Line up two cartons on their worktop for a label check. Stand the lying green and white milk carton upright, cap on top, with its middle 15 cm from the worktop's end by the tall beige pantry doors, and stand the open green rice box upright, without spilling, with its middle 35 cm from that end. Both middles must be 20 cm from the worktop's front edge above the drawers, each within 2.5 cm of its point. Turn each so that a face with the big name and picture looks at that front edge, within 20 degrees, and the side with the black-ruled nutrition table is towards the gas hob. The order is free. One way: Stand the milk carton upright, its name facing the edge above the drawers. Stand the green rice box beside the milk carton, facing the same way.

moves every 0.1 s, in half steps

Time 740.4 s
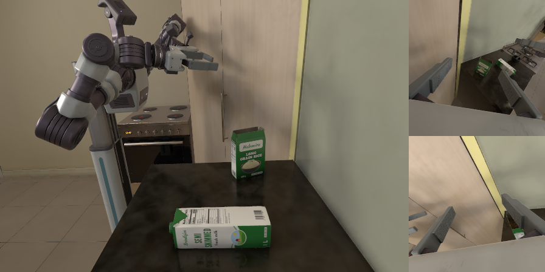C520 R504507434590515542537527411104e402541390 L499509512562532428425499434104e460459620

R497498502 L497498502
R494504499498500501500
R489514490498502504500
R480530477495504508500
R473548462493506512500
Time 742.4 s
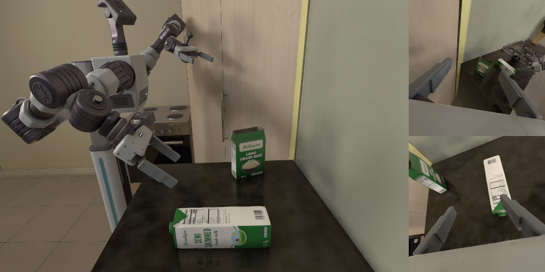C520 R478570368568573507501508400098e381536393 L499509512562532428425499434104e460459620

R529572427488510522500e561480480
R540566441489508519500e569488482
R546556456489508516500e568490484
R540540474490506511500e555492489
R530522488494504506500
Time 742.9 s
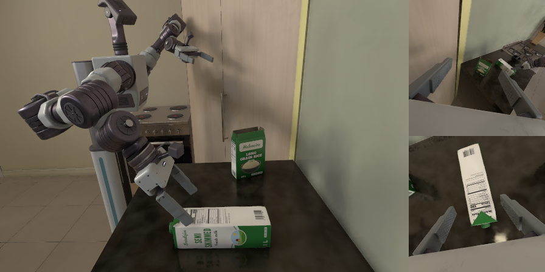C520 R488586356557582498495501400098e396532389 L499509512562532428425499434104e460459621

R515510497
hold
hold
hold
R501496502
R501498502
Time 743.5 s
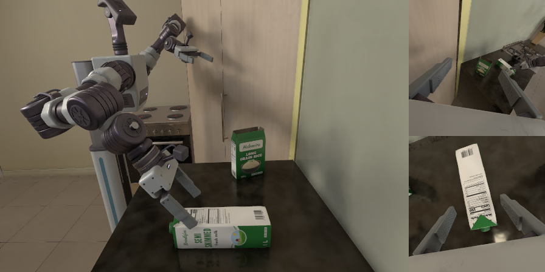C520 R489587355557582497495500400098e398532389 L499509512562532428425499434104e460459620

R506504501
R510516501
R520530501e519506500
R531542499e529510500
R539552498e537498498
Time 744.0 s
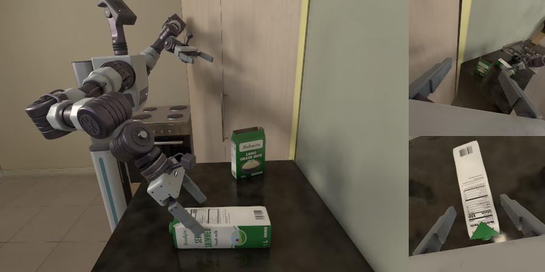C520 R494593355557582497495500400098e402533389 L499509512562532428425499434104e460459620

R539556498e540484496
R532552498e537480498
R523538499499502498466e531480497
R513522499
R506510501
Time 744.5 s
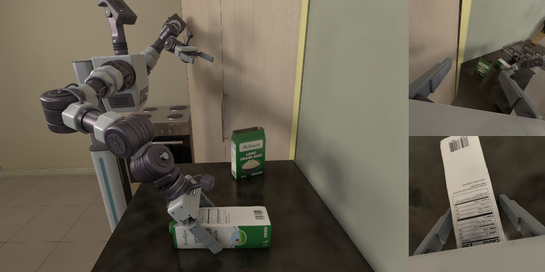C520 R502605354557582497494500400091e410529388 L499509512562532428425499434104e460459620

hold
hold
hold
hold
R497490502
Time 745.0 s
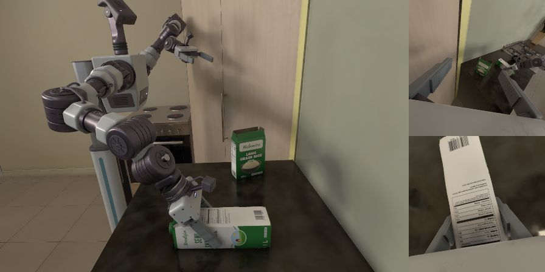C520 R502605354557582497494500400067e410528388 L499509512562532428425499434104e460459620

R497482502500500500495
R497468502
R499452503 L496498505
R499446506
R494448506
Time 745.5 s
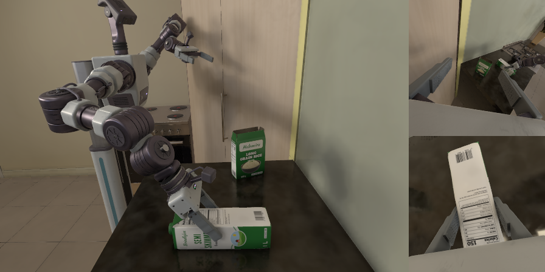C520 R503598354557582497494500400068e409528388 L499509512562532428425499434104e460459621

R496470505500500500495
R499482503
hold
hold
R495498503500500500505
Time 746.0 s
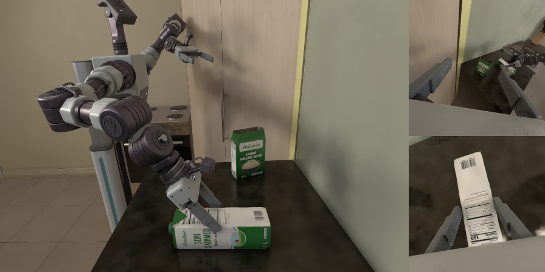C520 R503594354557582497494500400068e409528388 L499509512562532428425499434104e460459620

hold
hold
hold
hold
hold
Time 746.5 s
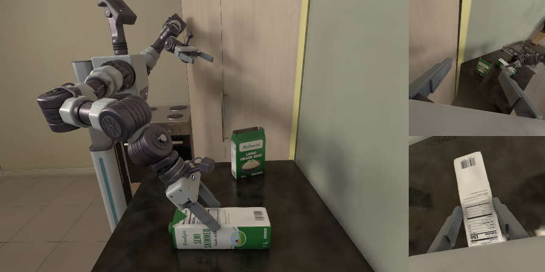C520 R502594354557582497494500400063e409528388 L499509512562532428425499434104e460459620

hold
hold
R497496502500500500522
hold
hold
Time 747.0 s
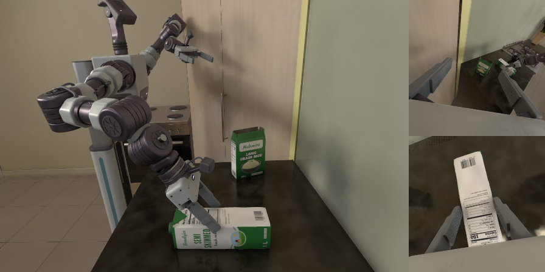C520 R502594354557582497494500400071e409528388 L499509512562532428425499434104e460459620

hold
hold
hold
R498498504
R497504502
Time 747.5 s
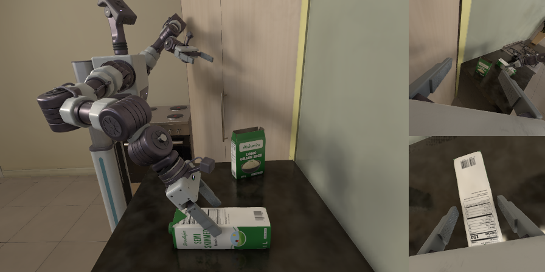C520 R502594354557582497494500400085e409528388 L499509512562532428425499434104e460459620

R497510502
R498522501
R498532501500502500500
R496536500
R496534500500502500477
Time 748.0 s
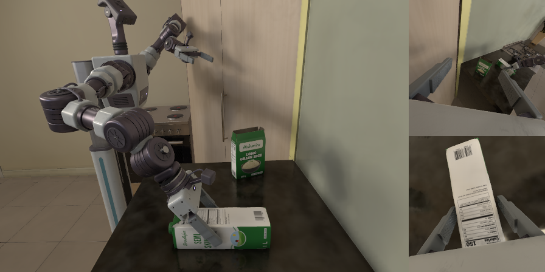C520 R502602354557582496493500400085e410528388 L499509512562532428425499434104e460459620

R496526500
R497516502
R497506502
hold
hold
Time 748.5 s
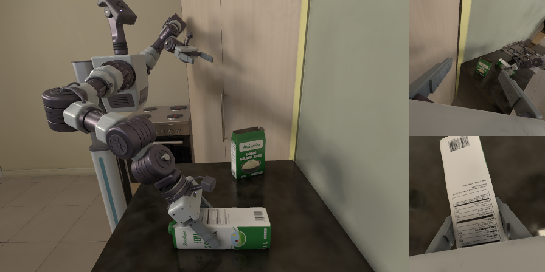C520 R502605354557582496493500400067e410528388 L499509512562532428425499434104e460459620

hold
R497498502500500500493
R497498502500500500504
hold
hold
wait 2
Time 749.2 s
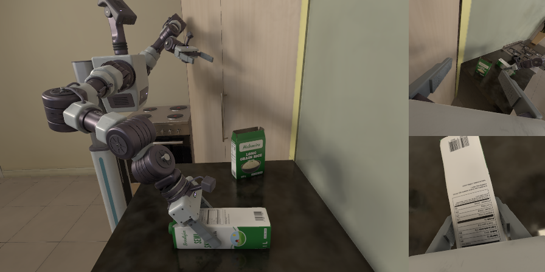C520 R502605354557582496493500400066e410528388 L499509512562532428425499434104e460459620

R497492502
R497486502
R497472502
R498456504
R500444504
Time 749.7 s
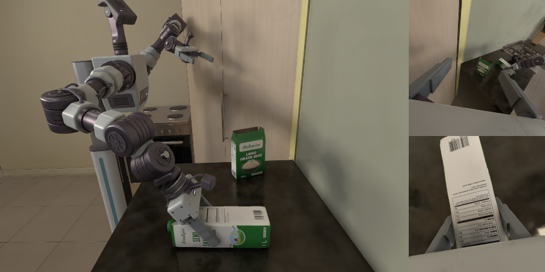C520 R502602353556583496493500400066e410528388 L499509511562532428425499434104e460459621

R499440506
R498450504
R498466504
hold
R499488503
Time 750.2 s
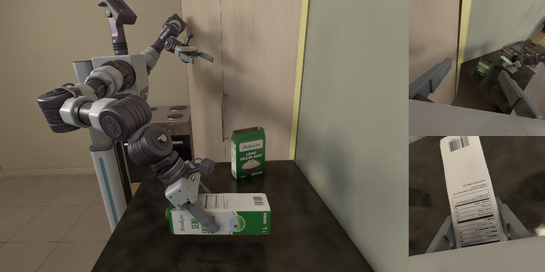C520 R502594354556583496493500400066e409528388 L499509512562532428425499434104e460459621

hold
hold
hold
R497490502500500496500
R495490503
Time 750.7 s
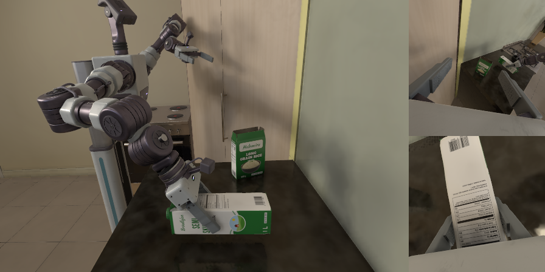C520 R502594354557582496493500400066e409528388 L499509512562532428425499434104e460459621

R495488508503502501500
R494486513505504504500
R492480524511506510500
R486478533517508515500
R485470540522510519500
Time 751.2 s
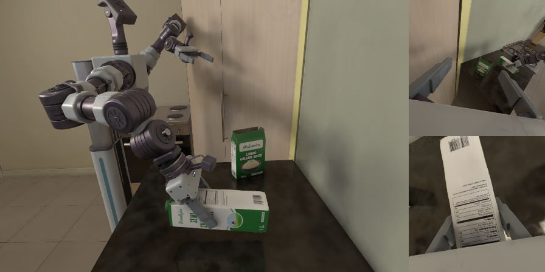C520 R501592357551586500489507401066e412525387 L499509512562532428425499434104e460459621

R482468545524512523500
R482468550525514524500
R482468550525516524500
R482468550525516524500
R481466548523516525500
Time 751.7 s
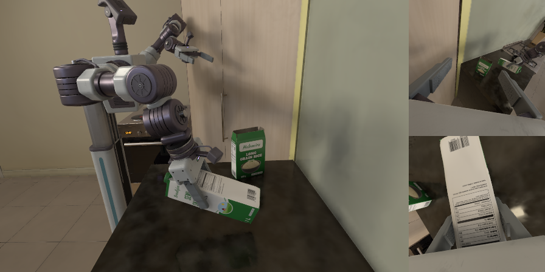C520 R497587369531594515473524407066e423512388 L499509512562532428425499434104e460459621

R479468549523518525500e550448515
R482468550521520525500e550446518
R482466550521518525500e549450521
R482466550521518525500e548450524
R482468550521520525500e545452526
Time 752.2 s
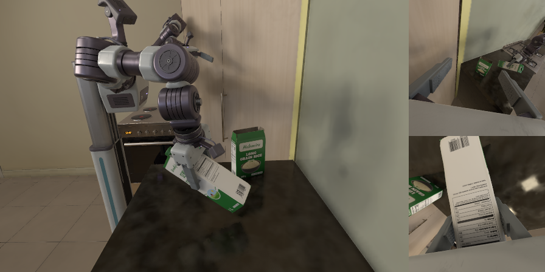C520 R493580381512594531452533419066e435499393 L499509512562532428425499434104e460459620

R482468550520522523500e544460524
R484468549520522523500e540466524
R482468550520522523500e540468524
R483468551520524523500e536474522
R485470550518524524500e526478519
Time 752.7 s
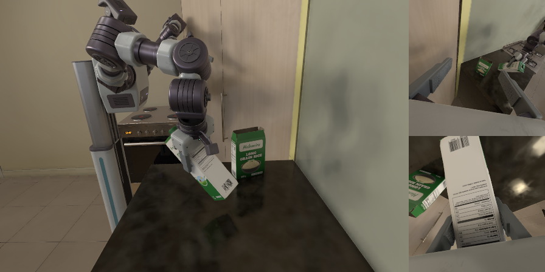C520 R490574393499589546430532436066e443491398 L499509512562532428425499434104e460459620

R486472552518524524500e520480516
R486472552519524521500e513480513
R486472552519526521500e502488506
R486474552519526521500e496494500
R486478552519526521500e490500495
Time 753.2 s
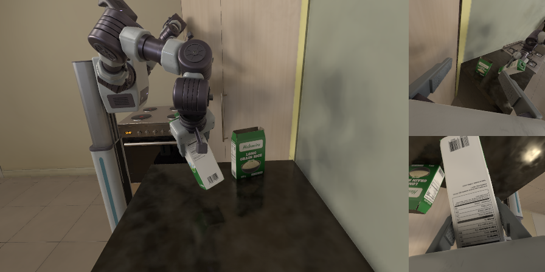C520 R487569405493579561412524459066e444487400 L499509512562532428425499434104e460459620

R487482554517526520500e480510487
R489488553517528520500e471520481
R490494551519530519500e466530477
R491502549519530519500e464546473
R491512541519530519500e464558473
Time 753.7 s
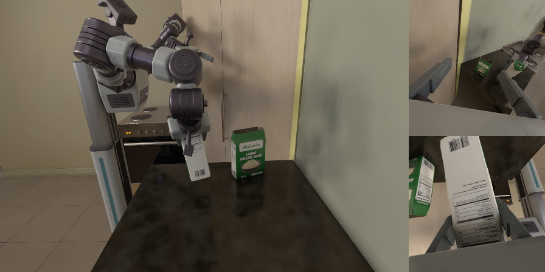C520 R485568418496567574402511485066e435494394 L499509512562532428425499434104e460458620

R495520532517526515500e469558477
R498528523515524512500e473552484
R499530513510518508500
R497530507508512505500
R496526505504506502500
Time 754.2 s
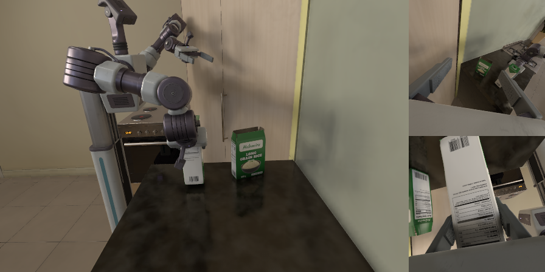C520 R485576423504558581400501504066e427506390 L499509512562532428425499434104e460459620

R497522502
R497514502
R497506502
R497504502
hold
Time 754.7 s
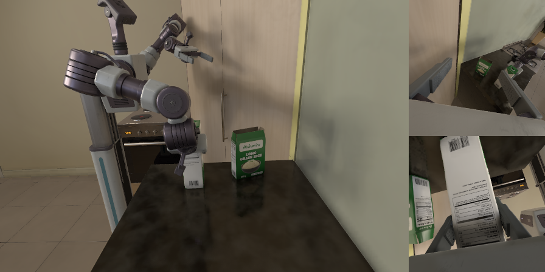C520 R485580423504557582400501505066e428508390 L499509512562532428425499434104e460459620

hold
R497508502498500501515
hold
hold
R495498503
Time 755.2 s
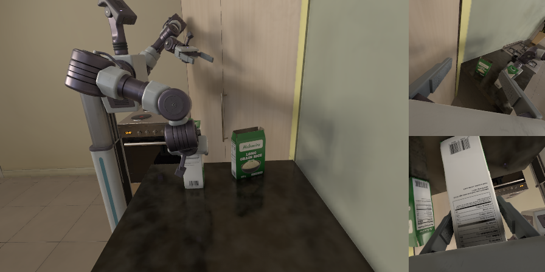C520 R485581423504558582400500505081e429508390 L499509512562532428425499434104e460459620

R494496502500500500516
R495492496
R497486488
R497478473
R496470460
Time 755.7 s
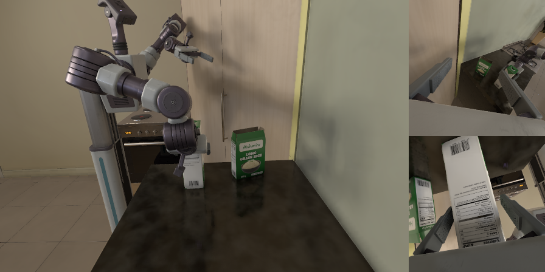C520 R485579420504557582400500505097e430506390 L499509512562532428425499434104e460459620

R496460450
R496454446499500498500
R496454446498498497500
R495458448496494493500
R497464459491486489500
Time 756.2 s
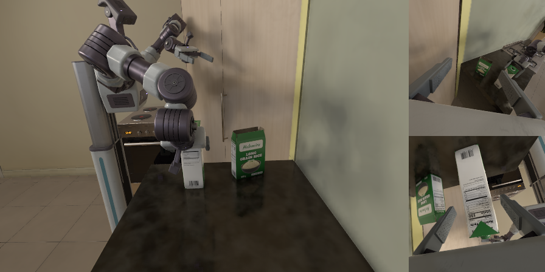C520 R484569406504558581400502503097e440495396 L499509512562532428425499434104e460459620

R499470472487480484500
R505474485484476479500
R507476493481474479500
R511478502480474477500
R514478510480474477500
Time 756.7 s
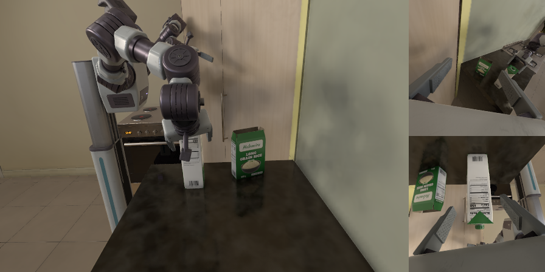C520 R486563401499569573403518482097e443486400 L499509512562532428425499434104e460459620

R516480514481474474500
R517482515481472474500
R517486515480472477500
R518486517480474477500
R519486519482474476500
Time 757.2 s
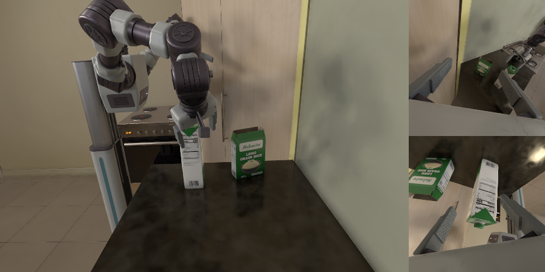C520 R492559404499580560416532456097e440478403 L499509512562532428425499434104e460459620

R519488519482474476480
R519488519480472477500
R520488520480474477500e488486503
R521488522481474474500
R520490520482474476500
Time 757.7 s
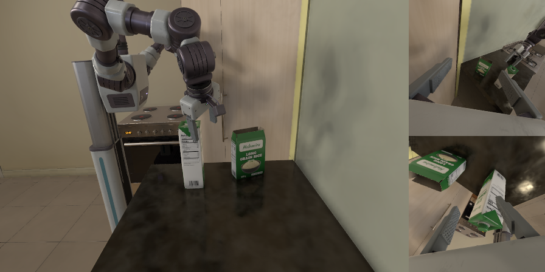C520 R497557409504589546437538432077e435473403 L499509512562532428425499434104e460459620

R520492520482472476500
R522492519480472477500
R523492521479474475500
R524492523481474474500
R524492523482472476500
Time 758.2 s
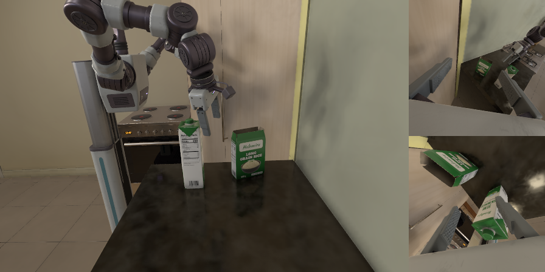C520 R504555414514593533464536414077e431469404 L499509512562532428425499434104e460459620

R523494521482472476500
R523496521480474477500
R524496523482474476500
R527496523481472474500
R527500523481472474500
